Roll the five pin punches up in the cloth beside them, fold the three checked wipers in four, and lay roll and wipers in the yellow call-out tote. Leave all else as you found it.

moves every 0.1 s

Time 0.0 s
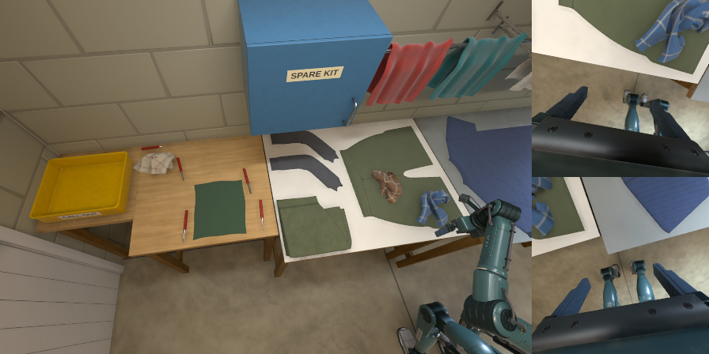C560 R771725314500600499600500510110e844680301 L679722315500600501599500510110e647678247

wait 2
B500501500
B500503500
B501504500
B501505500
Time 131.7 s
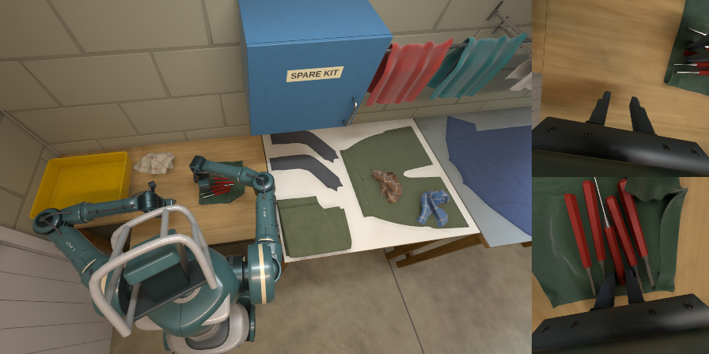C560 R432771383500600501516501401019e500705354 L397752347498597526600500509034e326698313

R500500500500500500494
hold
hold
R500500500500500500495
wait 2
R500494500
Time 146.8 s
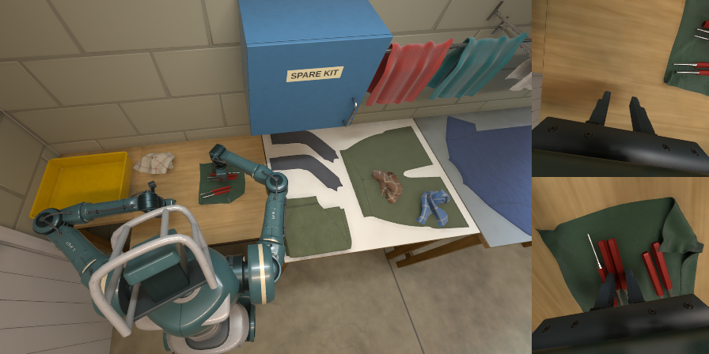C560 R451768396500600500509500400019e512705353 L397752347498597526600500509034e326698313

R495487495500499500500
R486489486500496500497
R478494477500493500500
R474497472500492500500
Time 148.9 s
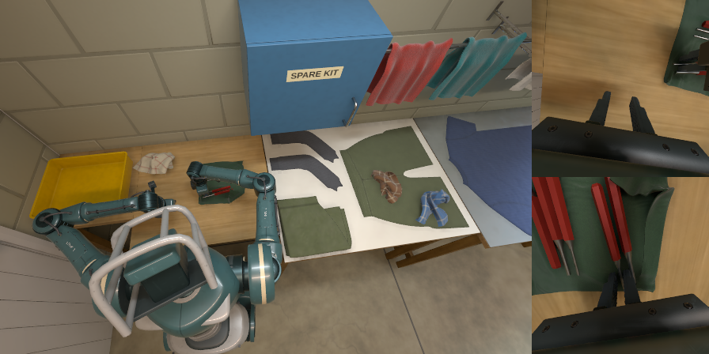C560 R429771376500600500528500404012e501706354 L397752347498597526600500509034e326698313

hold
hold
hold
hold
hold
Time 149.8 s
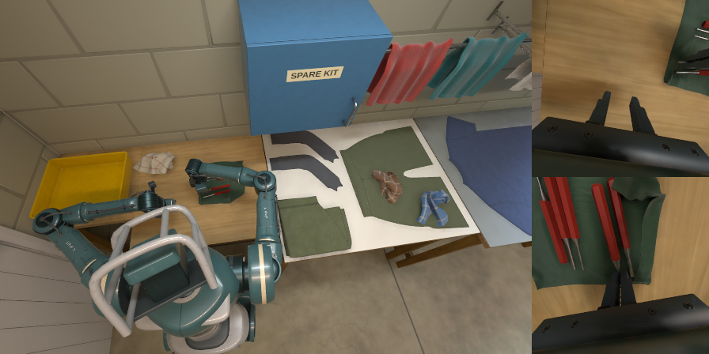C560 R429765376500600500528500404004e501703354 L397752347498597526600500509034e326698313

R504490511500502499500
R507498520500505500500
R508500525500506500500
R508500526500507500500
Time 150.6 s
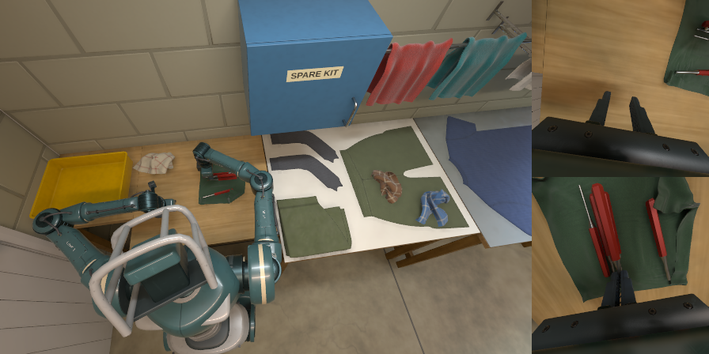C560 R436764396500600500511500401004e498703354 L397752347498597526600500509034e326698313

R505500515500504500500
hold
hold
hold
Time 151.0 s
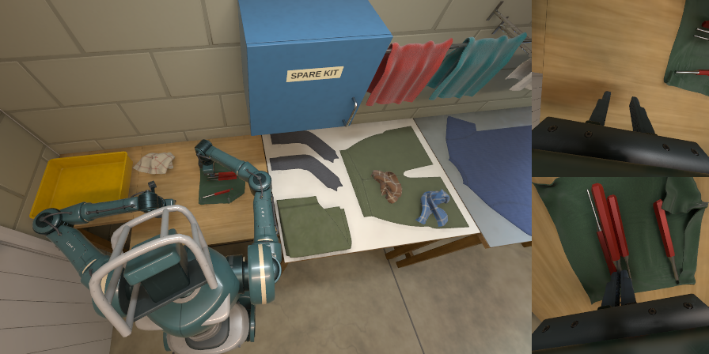C560 R436764398500600500509500400004e497703354 L397752347498597526600500509034e326698313

R500503500
R500506501
R500508501
R500507500
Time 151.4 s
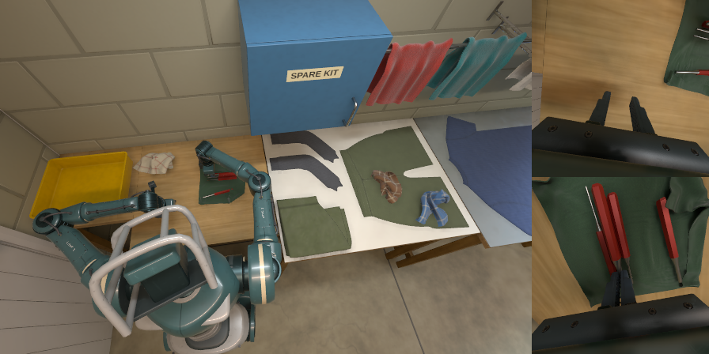C560 R436766399500600500509500400004e496704354 L397752347498597526600500509034e326698313

R500505500
R500504500500500500510
R500502500500500500508
hold
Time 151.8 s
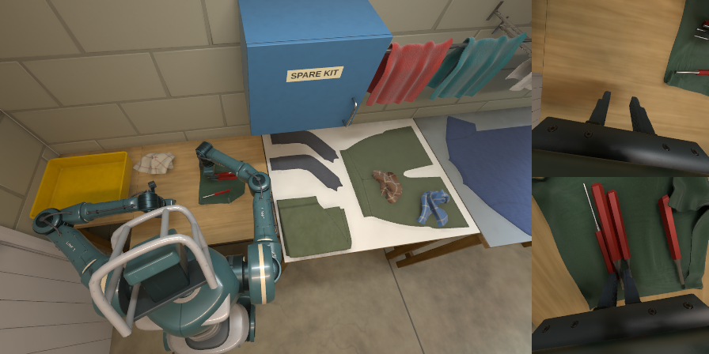C560 R436768399500600500509500400012e496705354 L397752347498597526600500509034e326698313

hold
hold
hold
R500496500
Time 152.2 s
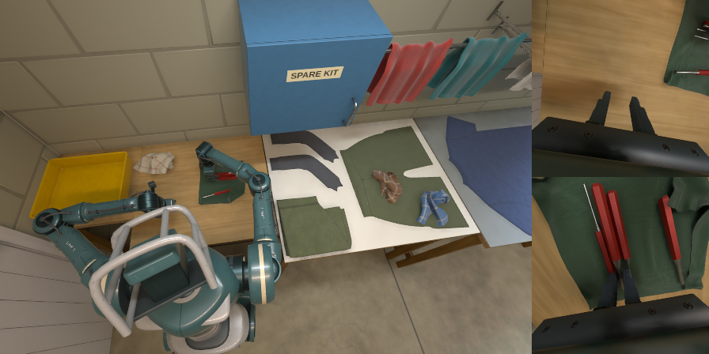C560 R436768399500600500509500400012e496705354 L397752347498597526600500509034e326698313

R500491500
R500489500
R500490497
R499494483500497500500
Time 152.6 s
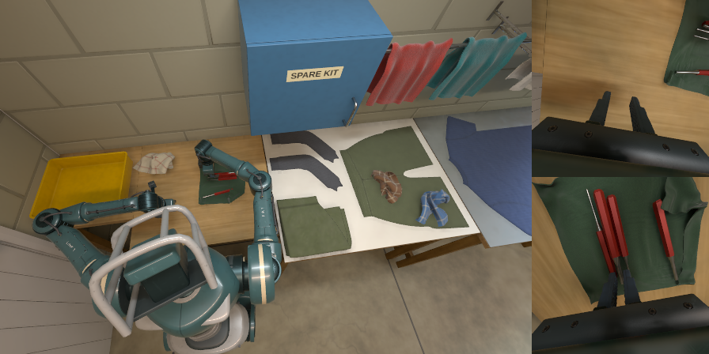C560 R436763397500600500510500400012e497703354 L397752347498597526600500509034e326698313

R498498468500493500500
R498500461500492500500
R498500460500492500500
R497500460500492500500
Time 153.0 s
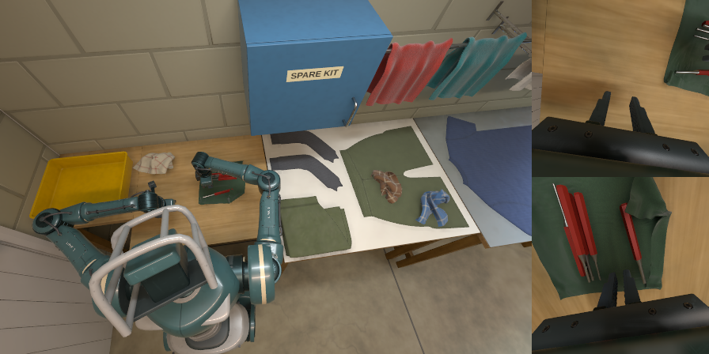C560 R435763381500600500522500402012e505702354 L397752347498597526600500509034e326698313

R497500463500493500500
R499500477500495500500
R500500492
R500500499499500499500
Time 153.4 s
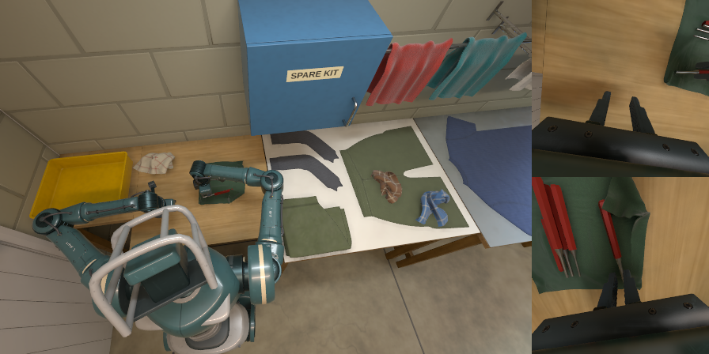C560 R435763372500600501527501404012e508701354 L397752347498597526600500509034e326698313

hold
hold
R498509500
R496517499
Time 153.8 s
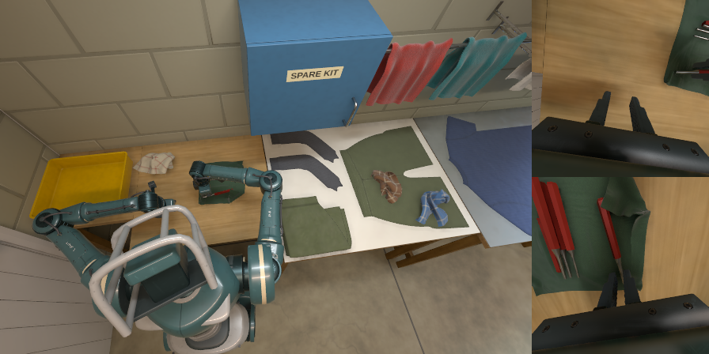C560 R434766372500600500527500404012e507702354 L397752347498597526600500509034e326698313

R497516499
R499510500
R500507500
R500507500
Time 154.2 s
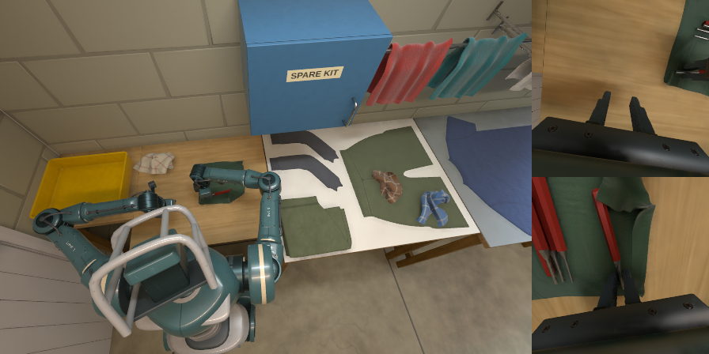C560 R433770372500600500527500404012e506705354 L397752347498597526600500509034e326698313

hold
hold
R500500500500500500488
hold
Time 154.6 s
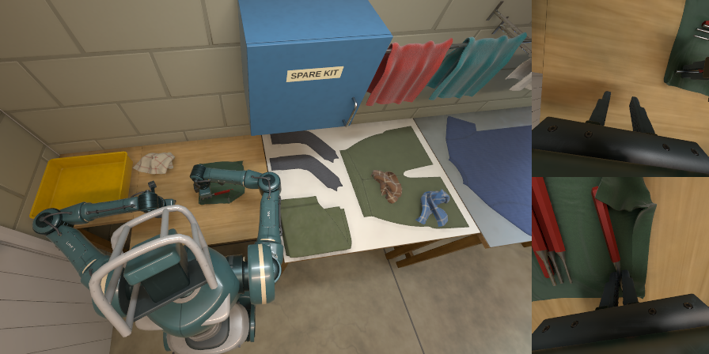C560 R433771372500600500527500404008e505705354 L397752347498597526600500509034e326698313

hold
hold
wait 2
R500497501
R500494503
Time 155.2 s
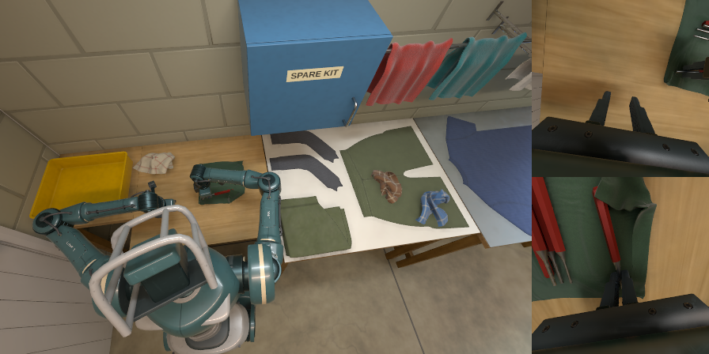C560 R433771372500600500527500404007e505705354 L397752347498597526600500509034e326698313

R499494510
R499496516
R498497519
R498496519500501500500
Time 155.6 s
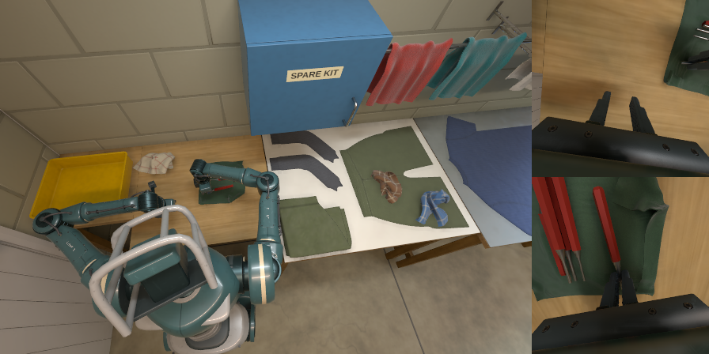C560 R433769378500600500527500404007e503705354 L397752347498597526600500509034e326698313

R501493517500505500500
R503490515501510500500
R505488515501512500500
R505489515500511500500
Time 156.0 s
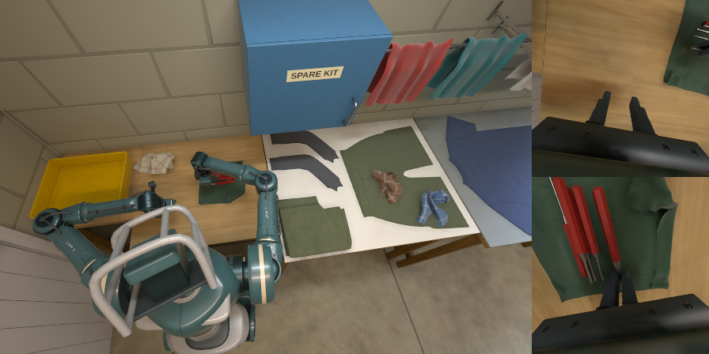C560 R434765385500600500515500401007e502703354 L397752347498597526600500509034e326698313

R504494515500506500500
R503500515
R503502516
R503503515
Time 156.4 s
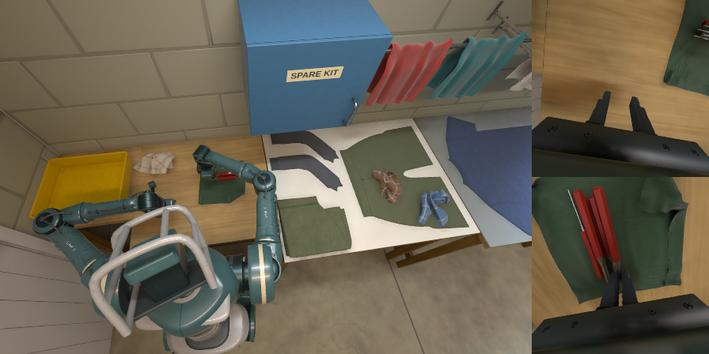C560 R436764392500600500510500400007e500703354 L397752347498597526600500509034e326698313

R501507509
R500510503
R500508500
R501504500
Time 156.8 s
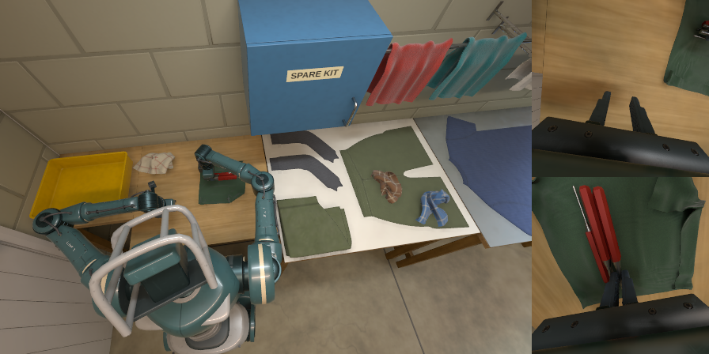C560 R436767395500600500510500400007e499705354 L397752347498597526600500509034e326698313

R500502500
hold
R500501500
hold
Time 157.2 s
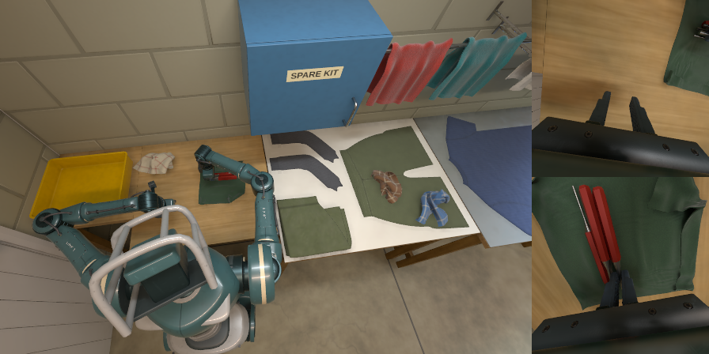C560 R436768395500600500510500400007e499705354 L397752347498597526600500509034e326698313

R500501500500501501510
R500501499499501500505
R500501499499500500500
hold
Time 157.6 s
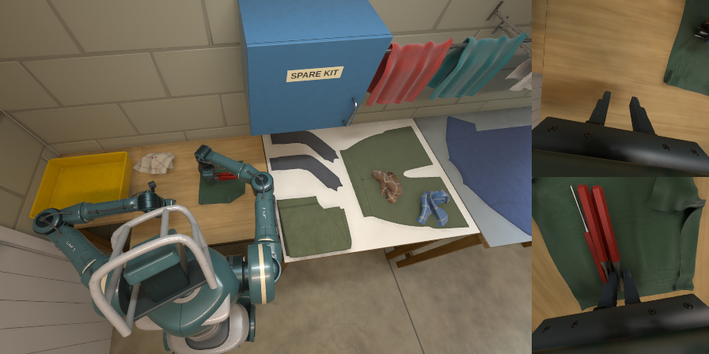C560 R436768394500600500509500400012e499705354 L397752347498597526600500509034e326698313

hold
hold
hold
R500494500
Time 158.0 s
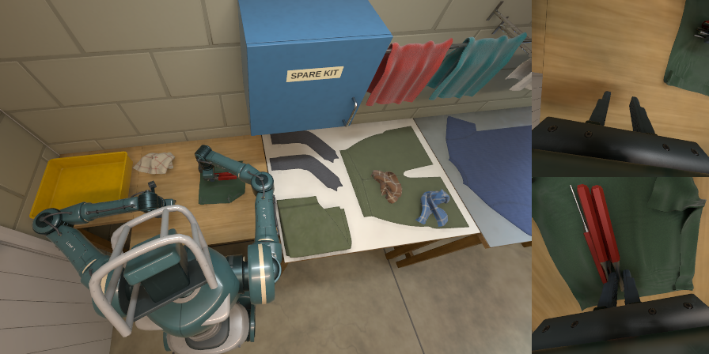C560 R436768394500600499509499400012e499705354 L397752347498597526600500509034e326698313

R500488499
R500485499
R501486500501499500500
R505492503502493499500
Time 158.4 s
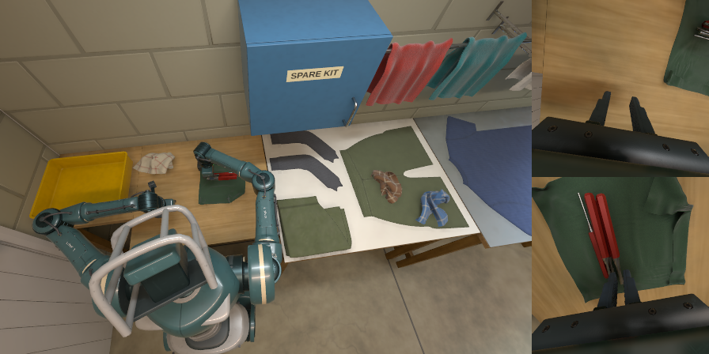C560 R436762394500600500510500400012e500702354 L397752347498597526600500509034e326698313

R509497506503486498504
R511499508503483497500
R511499508504483497503
R511499507504483497500
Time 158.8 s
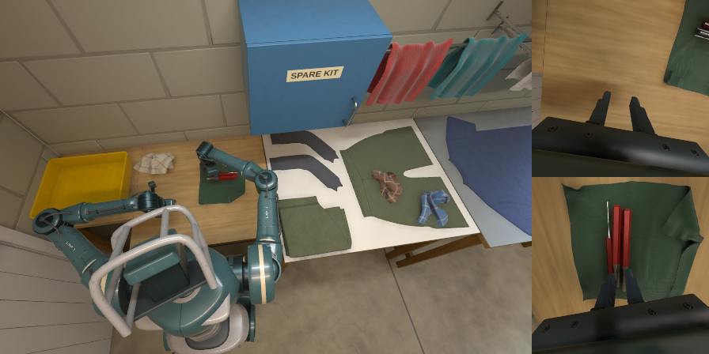C560 R441761397504600506535505407018e502701354 L397752347498597526600500509034e326698313

R511499507504483497500
R511499508504483497500
R511499508504483497503
R511499507503484497500
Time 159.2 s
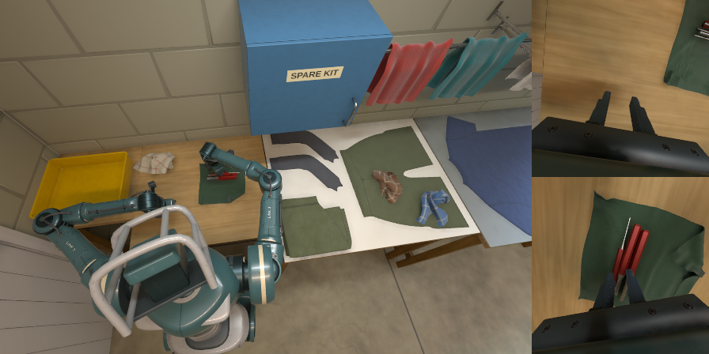C560 R445761400505599512556507417021e506700354 L397752347498597526600500509034e326698313

R511499507503484497500
R510499507504483497500
R510498508504483497504
R511498508504483497500
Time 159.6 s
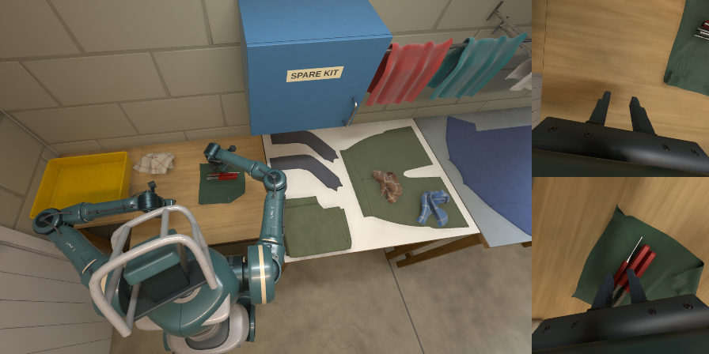C560 R451760404506598520577508437025e510699353 L397752347498597526600500509034e326698313

R510499507504483497500
R510499507504484497500
R510499507504484497504
R511499508504483497500
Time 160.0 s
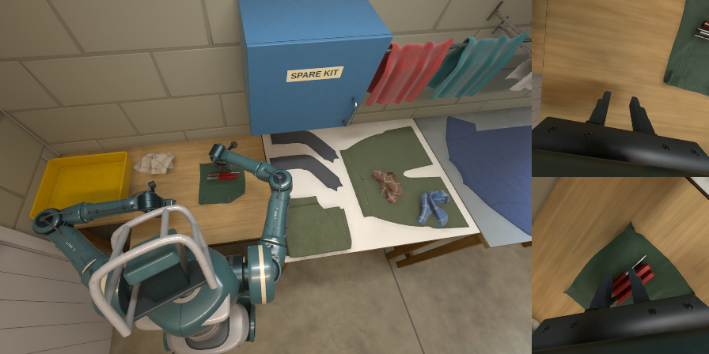C560 R455760407504596527591507460029e516698352 L397752347498597526600500509034e326698313

R510499507503483497500
R510498507503484497500
R510498507504483497503
R509499507504483497500
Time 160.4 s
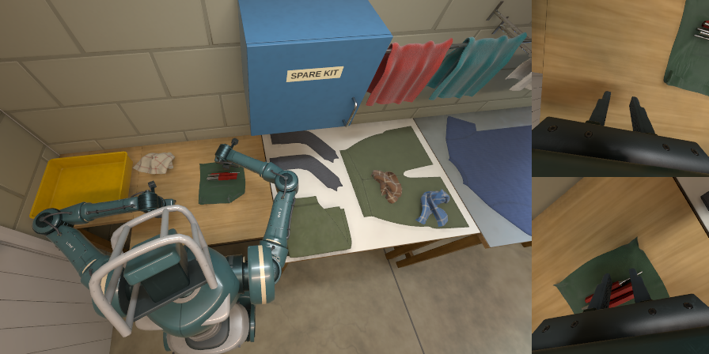C560 R460759410501595533599504485032e521697351 L397752347498597526600500509034e326698313

R509499508504483497500
R510498508504484497500
R510498507503485497500
R505499503502490498500
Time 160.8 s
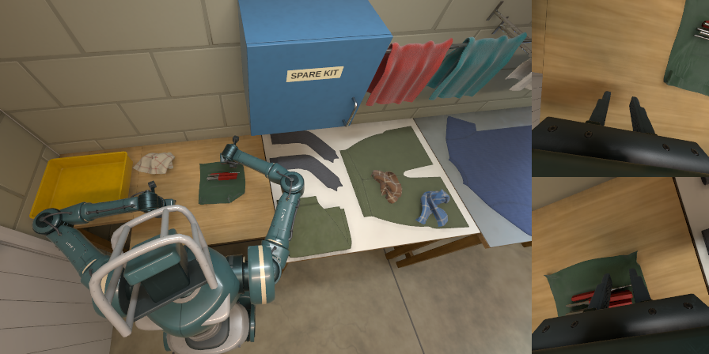C560 R464759413497593537600500508032e526697350 L397752347498597526600500509034e326698313

R501500501501497499503
R500500500500500500500
hold
hold
hold
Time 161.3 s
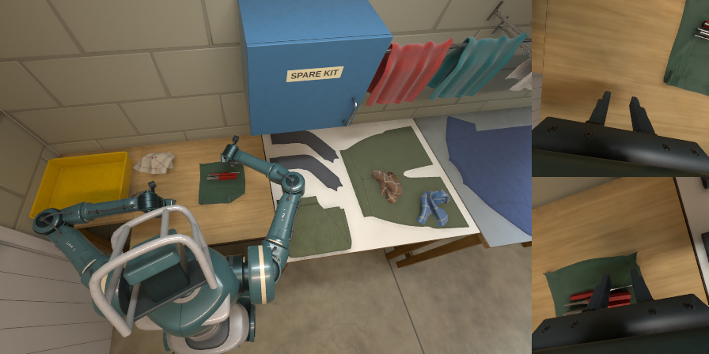C560 R464759413497593537600500509035e527697350 L397752347498597526600500509034e326698313

L506501516
L513503532501500500500
L515504538502500500500
L515504538
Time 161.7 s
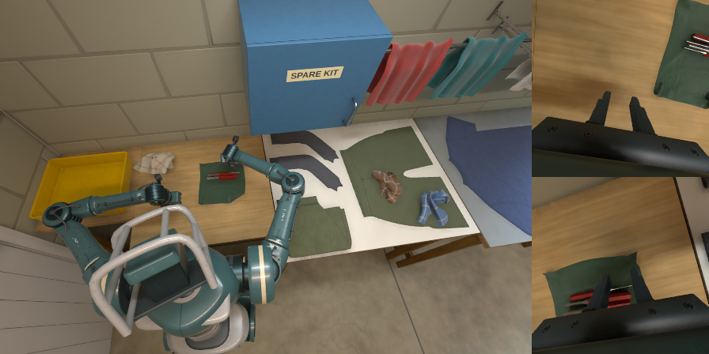C560 R464759413497593537600500509035e527697350 L401753356498596526600500509034e331699319

L514504537502500500500
L515504538e521499519
Re499496500 L515503538502500500500
R500500500 L514502538
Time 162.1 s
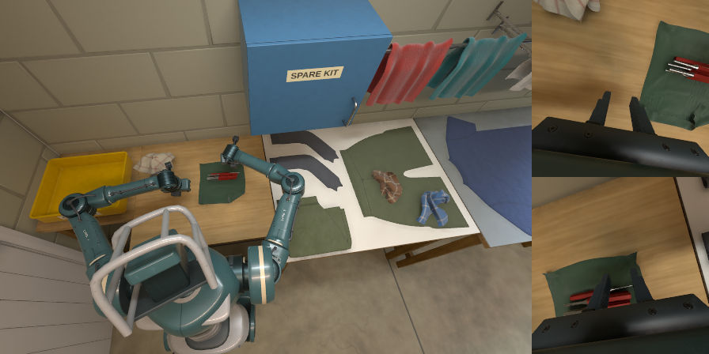C560 R464759413497593537600500509035e527697350 L408755374498596529600500509034e341699328

L514504538502500500500
L515505537502500500500
L515504538502500500500
L515503537502500500497
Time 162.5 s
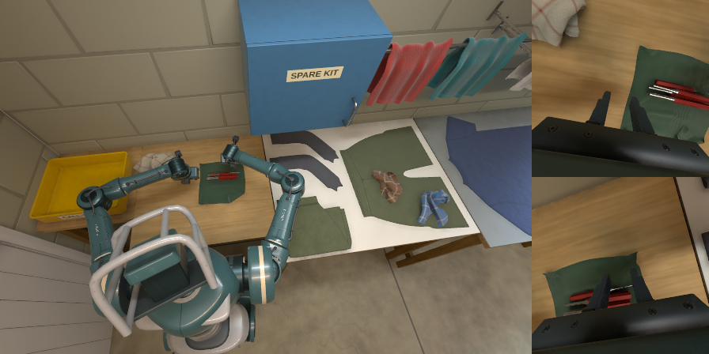C560 R464759413497593537600500509035e526696350 L415757391497595531600500510034e352701335

L515503537502500500500
L515503538502500500500
L515504538502500500500
L514504535502501500500
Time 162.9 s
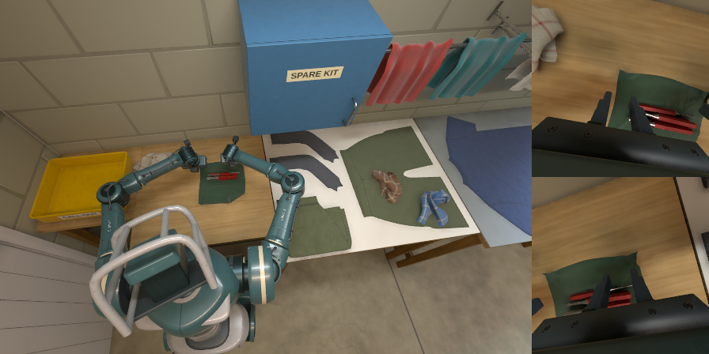C560 R464759413497593537600500509035e526696350 L422758407497595532600500510031e366703341

L508502521e520500506
hold
L500499501
hold
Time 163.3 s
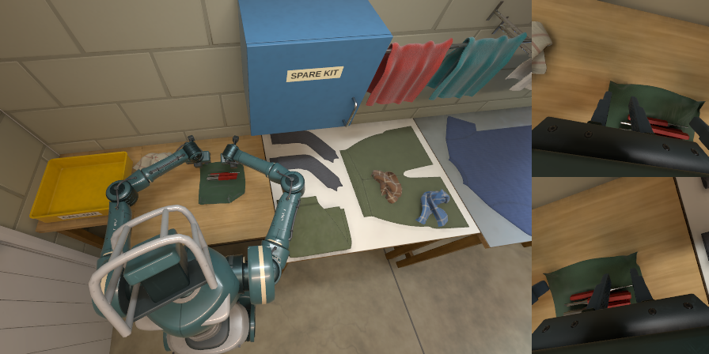C560 R464759413497593537600500509035e526696350 L424759413497594534600500509031e371703342

hold
hold
R502507506499500500497 L499506505
R505514513 L498513510
R506517516499500500500 L498517512
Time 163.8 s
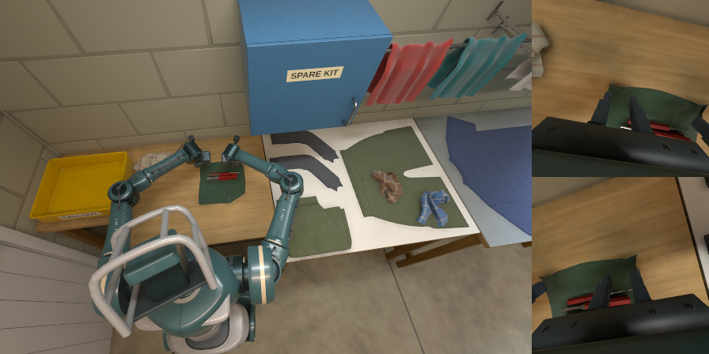C560 R465762416497593536600500509032e525698350 L423762415497594534600500509031e372705342

R505515515499500500500 L499516511
R505515514498500500500 L499515511
R505515514 L499515511
R503512509 L498511506
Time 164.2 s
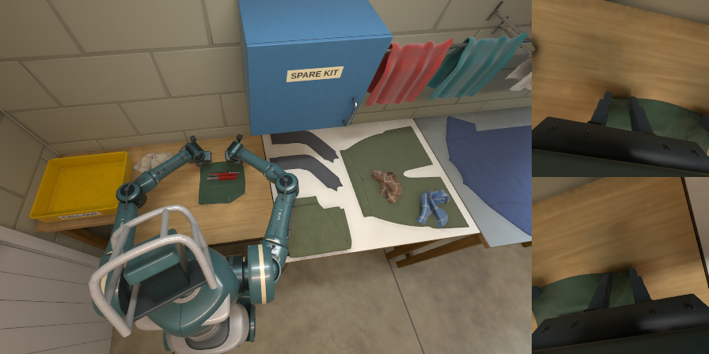C560 R467769422497594534600500509032e521703351 L423769420497594533600500509031e377709343

R500507503 L500507502
R500505500 L499505500
R500505500500500500493 L500505500500500500493
L501503500
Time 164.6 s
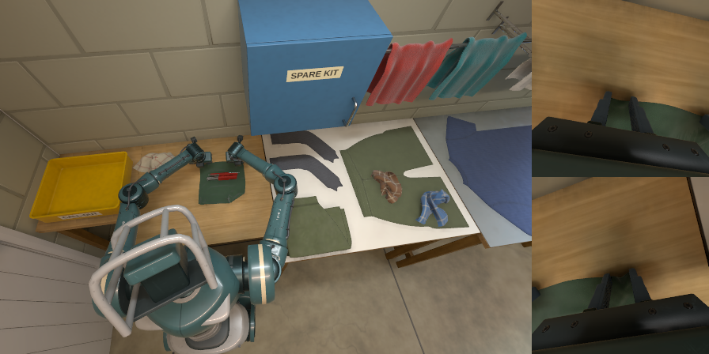C560 R467771423496594534600500509029e521704352 L423771420497594534600500509028e378710343

R499502499500500500490 L502502500500500500490
R498502500
R498502500500500500494 L501502500500500500495
R498502500 L502502500
